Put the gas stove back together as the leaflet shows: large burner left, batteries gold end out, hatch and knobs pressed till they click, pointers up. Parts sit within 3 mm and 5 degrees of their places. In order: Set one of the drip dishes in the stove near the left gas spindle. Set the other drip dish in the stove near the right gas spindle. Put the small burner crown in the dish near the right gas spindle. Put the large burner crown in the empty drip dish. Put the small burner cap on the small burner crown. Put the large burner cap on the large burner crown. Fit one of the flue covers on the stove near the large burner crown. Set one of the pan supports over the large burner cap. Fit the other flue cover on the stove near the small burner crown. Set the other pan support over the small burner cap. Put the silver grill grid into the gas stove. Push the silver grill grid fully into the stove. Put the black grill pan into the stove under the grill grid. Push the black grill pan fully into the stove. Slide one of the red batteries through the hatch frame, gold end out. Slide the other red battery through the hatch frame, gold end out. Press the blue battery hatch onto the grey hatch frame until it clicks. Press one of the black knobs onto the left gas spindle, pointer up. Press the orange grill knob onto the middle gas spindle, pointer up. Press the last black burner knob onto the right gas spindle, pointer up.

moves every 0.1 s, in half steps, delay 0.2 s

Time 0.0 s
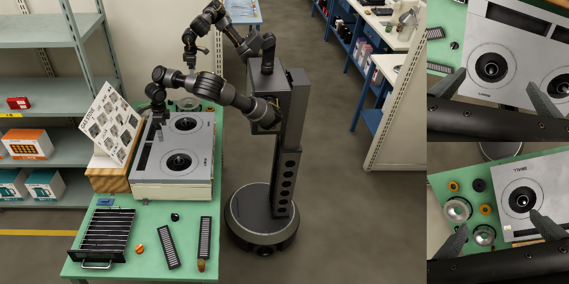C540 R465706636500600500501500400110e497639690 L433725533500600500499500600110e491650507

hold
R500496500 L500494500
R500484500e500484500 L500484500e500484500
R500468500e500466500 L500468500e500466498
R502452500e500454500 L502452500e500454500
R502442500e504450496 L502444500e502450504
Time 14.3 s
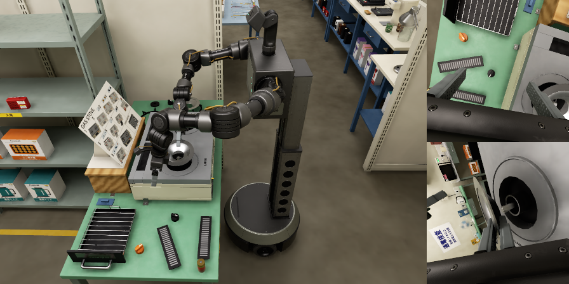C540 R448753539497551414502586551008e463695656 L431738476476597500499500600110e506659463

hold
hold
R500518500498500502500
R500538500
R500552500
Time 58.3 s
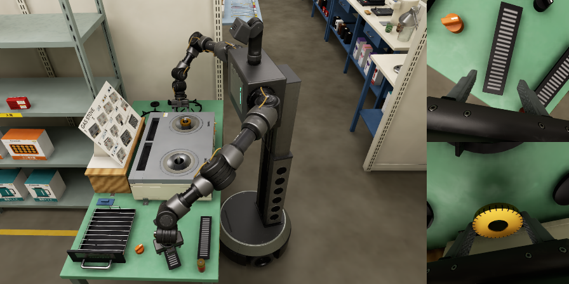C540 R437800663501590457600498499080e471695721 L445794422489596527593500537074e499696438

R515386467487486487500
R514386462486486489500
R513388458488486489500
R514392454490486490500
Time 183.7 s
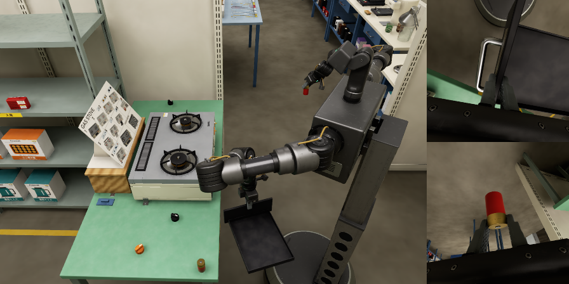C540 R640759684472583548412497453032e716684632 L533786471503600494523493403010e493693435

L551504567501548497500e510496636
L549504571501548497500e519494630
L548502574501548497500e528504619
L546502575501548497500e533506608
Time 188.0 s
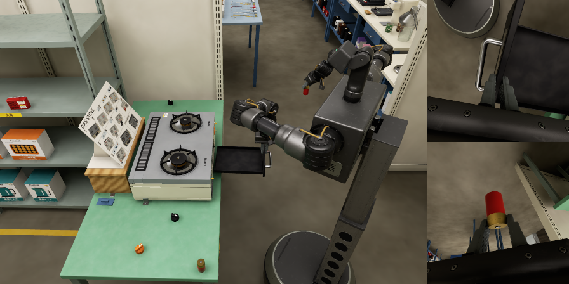C540 R640759684472583548412497453032e716684632 L560789562500600500400500509010e526691521

L487494502
L486494500
L483496500
L499496498501500502500
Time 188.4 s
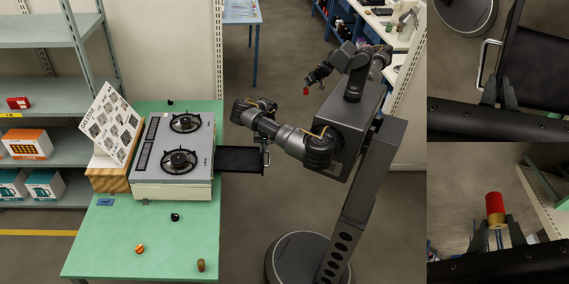C540 R640759684472583548412497453032e716684632 L559788563500600500400500510010e526691521

hold
hold
hold
hold
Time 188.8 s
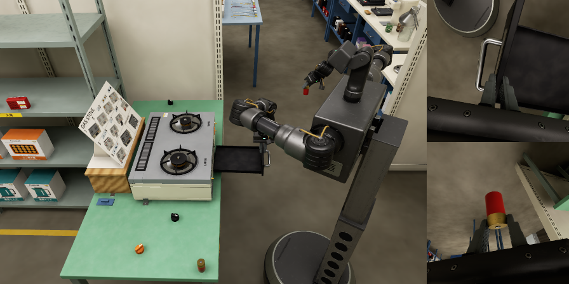C540 R640759684472583548412497453032e716684632 L559788563501600500400501510010e525691520

hold
L502496499
L511496498
L521496498
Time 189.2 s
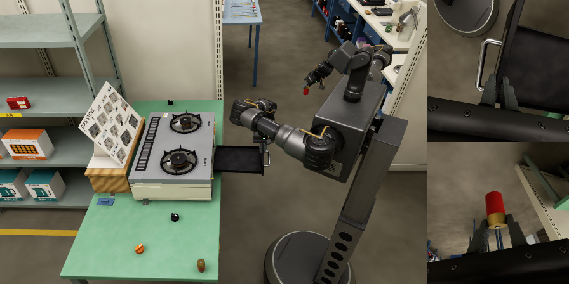C540 R640759684472583548412497453032e716684632 L559788563501600500400501510010e525691520

L518496498
hold
hold
hold
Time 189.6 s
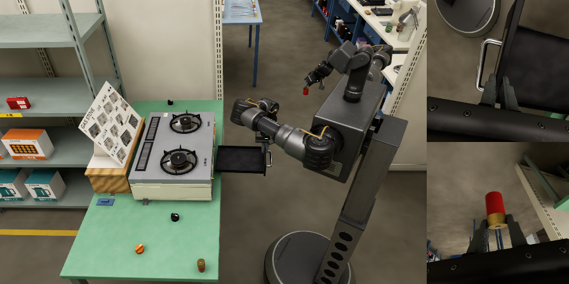C540 R640759684472583548412497453032e716684632 L562788563501600500400501510010e527691522

hold
L496496501
L493496500501500504500
L487496499
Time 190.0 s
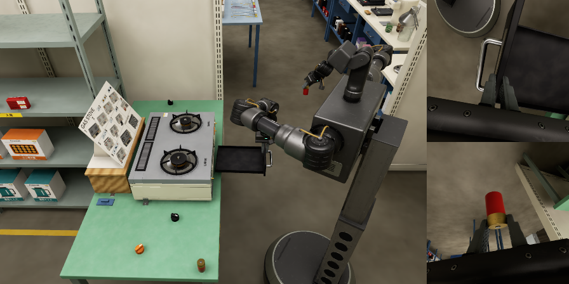C540 R640759684472583548412497453032e716684632 L562788563501600500400501510010e527691521

L487496499
L487496499
L487496499
L487496499
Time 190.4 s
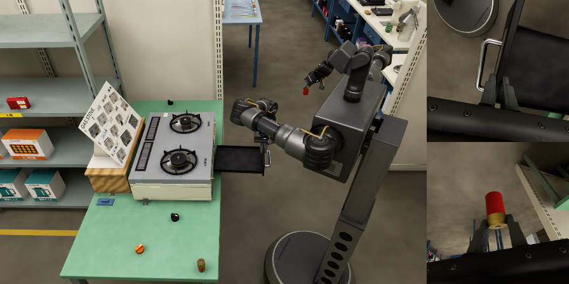C540 R640759684472583548412497453032e716684632 L560788563500600500400500510010e526691521

L487498499501502504500
L483498497
L499496498501500504500
L499498498
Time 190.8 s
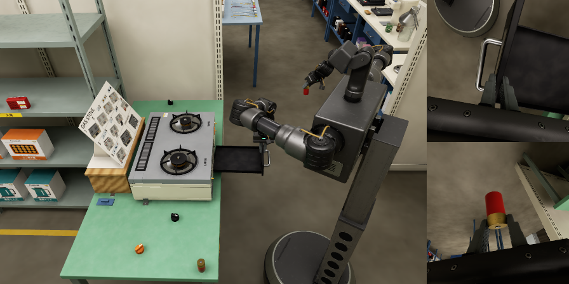C540 R640759684472583548412497453032e716684632 L559788563501600500400501509010e525691520

hold
hold
hold
hold
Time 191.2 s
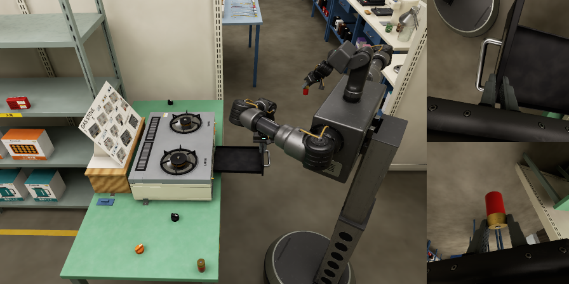C540 R640759684472583548412497453032e716684632 L559788563501600500400501509010e525691520

L509496496501502504500
L519496496
L518496498
L509496499499502503500
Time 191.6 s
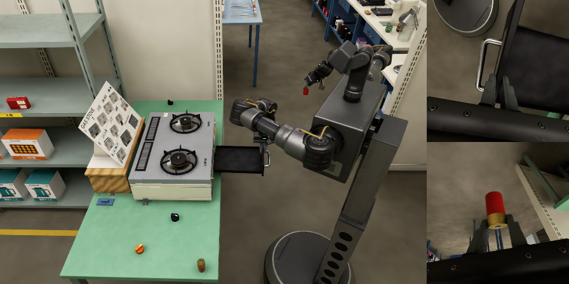C540 R640759684472583548412497453032e716684632 L559788563500600500400500509010e526691521

hold
hold
hold
L497496499
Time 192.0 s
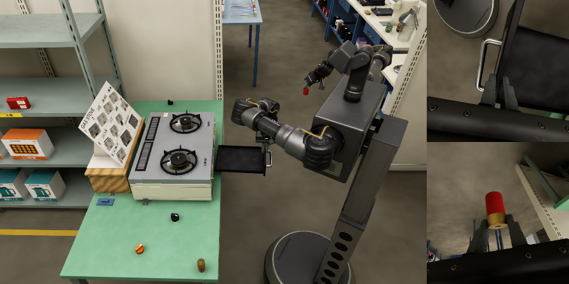C540 R640759684472583548412497453032e716684632 L562788563500600500401500511010e527691522

L493496500
L489494498501500504500
L486494497502500506500
L489494498
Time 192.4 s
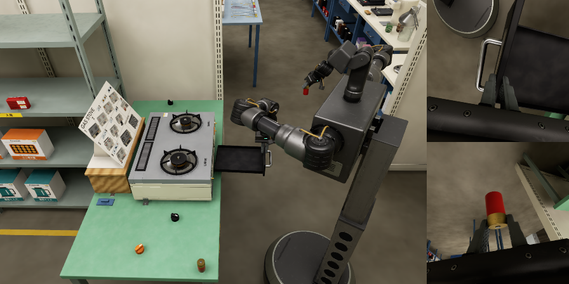C540 R640759684472583548412497453032e716684632 L561788563500600500401500511010e527691522

L489496498
L489496498
L487496499501500504500
L488494501
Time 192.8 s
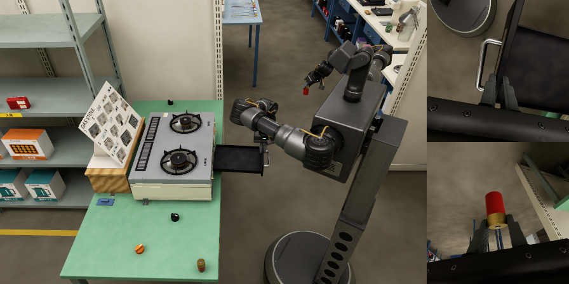C540 R640759684472583548412497453032e716684632 L559788563498600500401498511010e526690521

L488494501
L491496497
L491496494
L494496492
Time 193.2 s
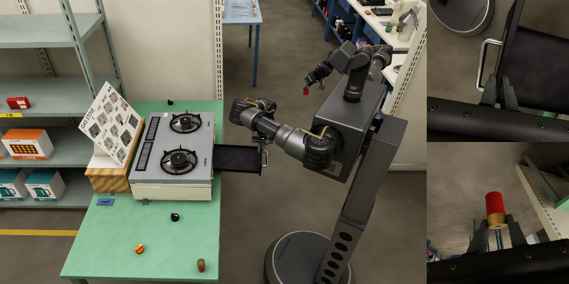C540 R640759684472583548412497453032e716684632 L556788563498600500401498511010e525690520

L495496489
L496496491
L494496495
L491496501
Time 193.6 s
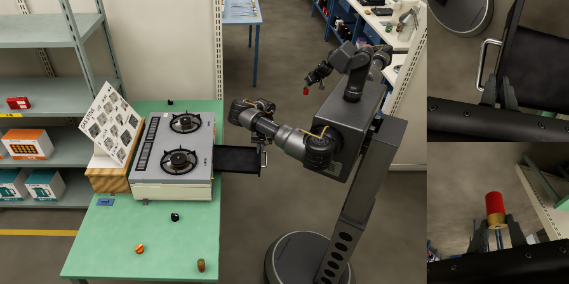C540 R640759684472583548412497453032e716684632 L555788561497600500401497511010e524690519

L489496502499498503500
L489496502
L489496502
L492496503
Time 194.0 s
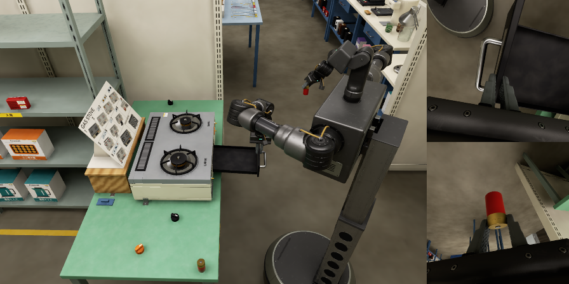C540 R640759684472583548412497453032e716684632 L553788561498600500401498510010e523690518

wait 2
L500496500
hold
L497496499501498502500
L483496504
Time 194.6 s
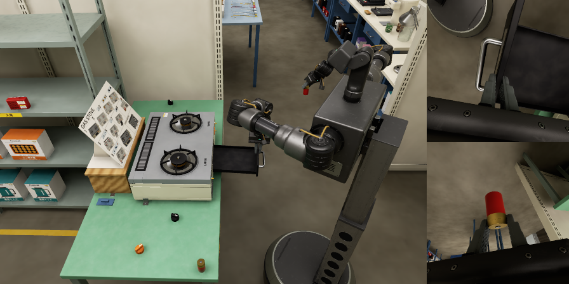C540 R640759684472583548412497453032e716684632 L552788562497600500401498510010e523690518

L468496510501496502500
L459496514502494503500
L455496516501494504500
L450494515501496504500
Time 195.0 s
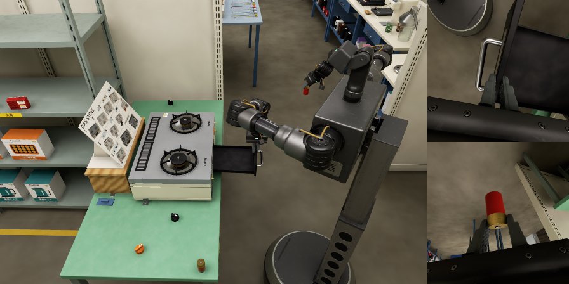C540 R640759684472583548412497453032e716684632 L548788563498600500400498508010e522690517

L445494511499496503500
L435496508502498503500
L429496505
L425496503
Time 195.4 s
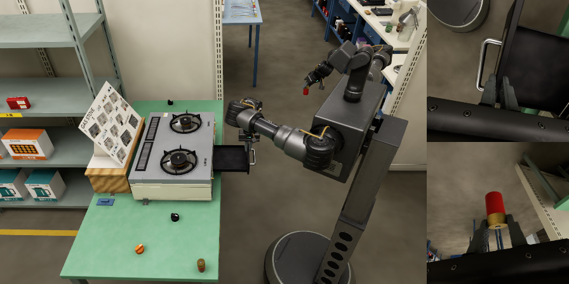C540 R640759684472583548412497453032e716684632 L539788566498600500400498505010e521689516

L425494503
L425496503
L425496503
L426496502
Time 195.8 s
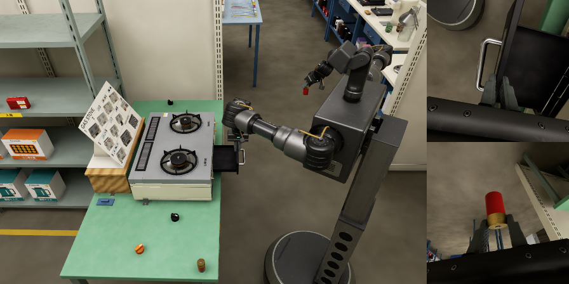C540 R640759684472583548412497453032e716684632 L522788567499600500400499504010e518689513

L429494502
L437496504
L448500502
L460502501
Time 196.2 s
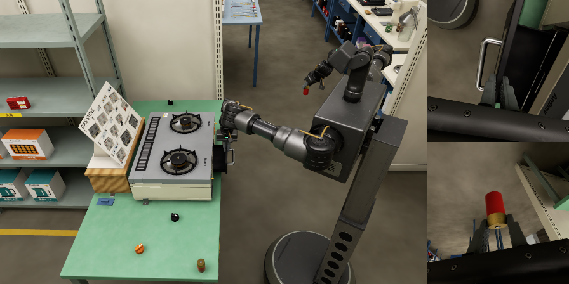C540 R640759684472583548412497453032e716684632 L509788567499600501400499504010e517689513

L467502501
L479500502501500504500
hold
hold
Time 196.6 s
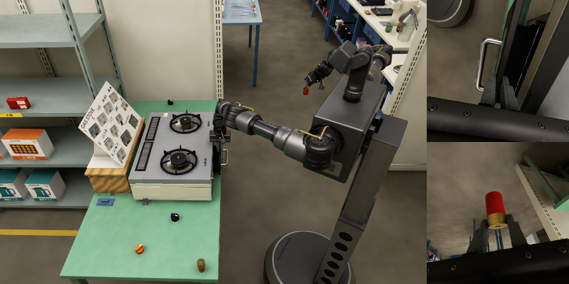C540 R640759684472583548412497453032e716684632 L500789568498600501400498504010e519691514

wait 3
L499496503
hold
hold
L499496503
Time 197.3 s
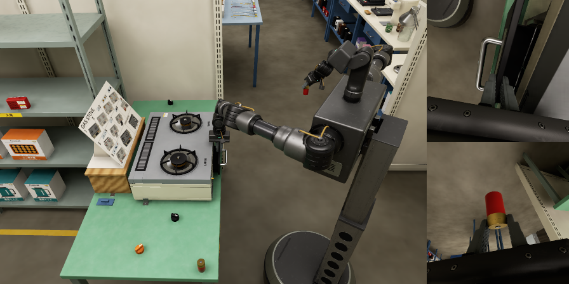C540 R640759684472583548412497453032e716684632 L499789568498600500400498504010e519692515

hold
hold
L499500503500500500510
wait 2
L500500500500502500500
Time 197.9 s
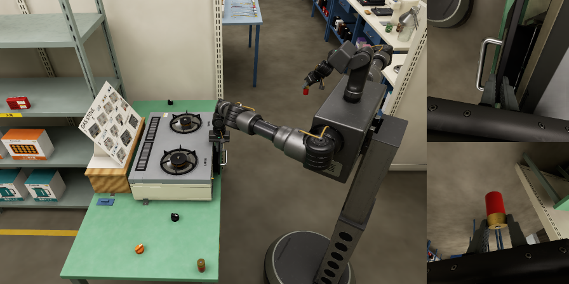C540 R640759684472583548412497453032e716684632 L499789568498600500400498504012e520692515

L499488498
L501466497
L512458497
L535470498
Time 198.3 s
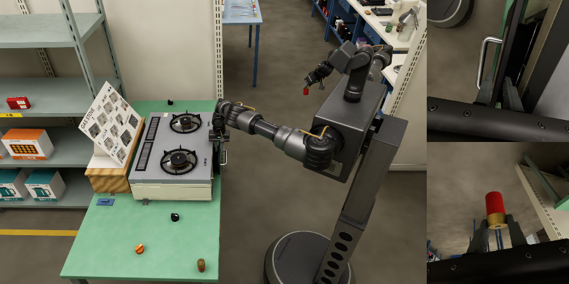C540 R640759684472583548412497453032e716684632 L499788569498600500400498505020e520692516

L544496497
L535524498
L511534498
L484528501
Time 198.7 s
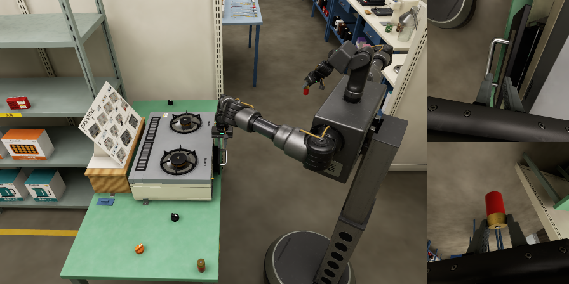C540 R640759684472583548412497453032e716684632 L504782568498600500400498505020e518686513

L465512502
L457504501
L460502498
hold
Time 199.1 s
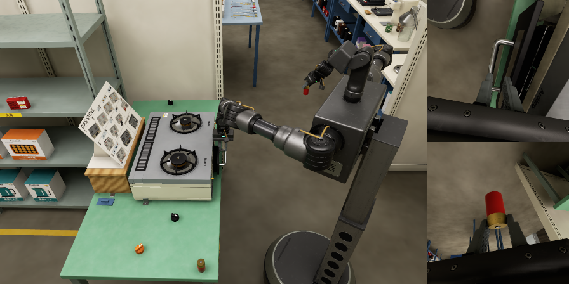C540 R640759684472583548412497453032e716684632 L503788568498600500400498505019e519691515

hold
hold
hold
L497498499
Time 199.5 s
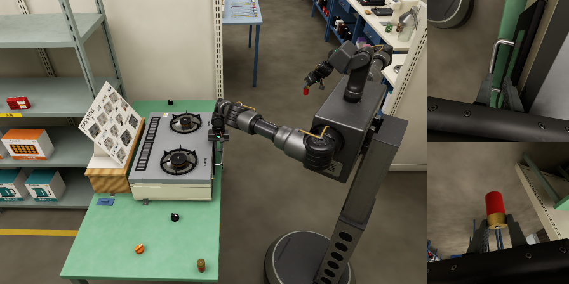C540 R640759684472583548412497453032e716684632 L499788568498600500400498505020e520692516

L494500499
L490500500
L487500499
L484500499
L497500499500500500500
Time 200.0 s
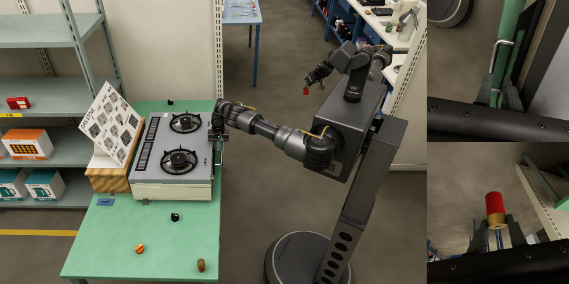C540 R640759684472583548412497453032e716684632 L498788568499600500400499505019e520692516

hold
hold
hold
hold
